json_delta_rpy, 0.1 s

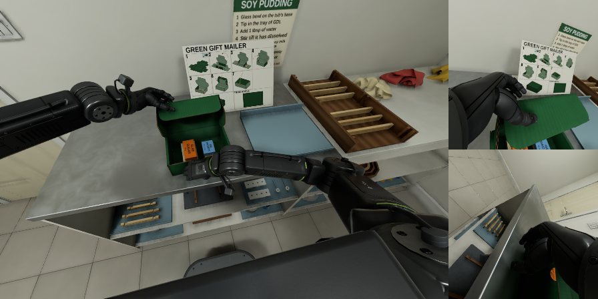R 415 16 20, 37 2 -93, 10 99 6, 36, tips 13 15 105, 18 63 105, 3 64 105, -11 64 102, -23 66 92. L 589 64 215, 2 -82 -57, -100 -6 6, 44, tips 13 -11 105, 18 -67 105, 4 -68 105, -10 -68 102, -23 -70 92. Base. Head -12 52. Camera 126 -15 533, 60 -13 -79, -21 -98 0

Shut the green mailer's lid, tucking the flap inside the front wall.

{"right": {"position": {"x": 0.8, "y": 0.5, "z": 0.3}, "rotation": {"roll": 0.0, "pitch": 0.0, "yaw": 0.3}}, "left": {"position": {"x": -8.5, "y": 0.1, "z": -2.0}, "rotation": {"roll": 0.1, "pitch": -3.8, "yaw": 0.2}, "grip": 0.53, "thumb": {"thumb_x": -0.9, "thumb_y": -1.2, "thumb_z": -0.9}}}
